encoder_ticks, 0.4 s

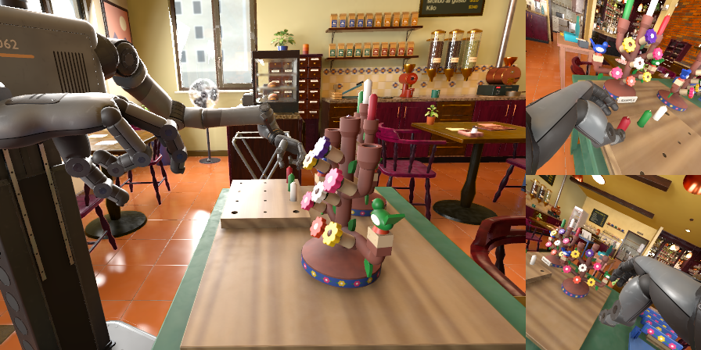R joints 11 70 -14 126 79 -31 5, 569 -181 267, 28 45 -84, 72 49 50, 60, tips 17 9 123, 27 85 125, 6 85 125, -13 40 67. L joints -9 47 20 85 102 -59 -2, 507 481 94, 21 -78 -60, -97 -25 -2, 38, tips 17 -19 124, 26 -74 125, 6 -74 124, -13 -40 66. Torso joints 712. Base. Camera 824 -409 369, -41 86 -31, 91 42 -2
2170,2848,1890,3476,2944,1699,2107,60,17,9,123,27,85,125,6,85,125,-13,40,67,1951,2585,2279,3013,3209,1379,2024,38,17,-19,124,26,-74,125,6,-74,124,-13,-40,66,712,0,0,2048

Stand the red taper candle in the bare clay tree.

2170,2848,1890,3476,2946,1699,2106,60,16,9,123,27,85,125,6,85,125,-13,40,67,1953,2580,2273,3010,3206,1382,2028,38,17,-19,124,26,-73,125,6,-74,124,-13,-40,66,712,0,0,2048
